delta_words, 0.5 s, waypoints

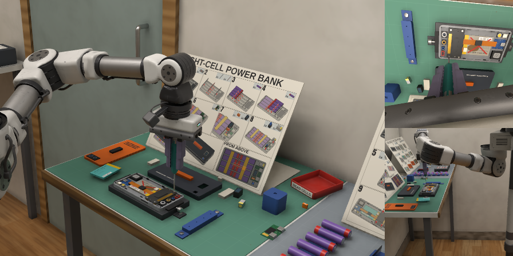R -24 508 1023, 0 100 0, -91 0 42, 14. Base. Camera 1466, 1 38 92, 100 -3 0

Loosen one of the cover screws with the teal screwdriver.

R up 1 cw 69 close 14 B500500500
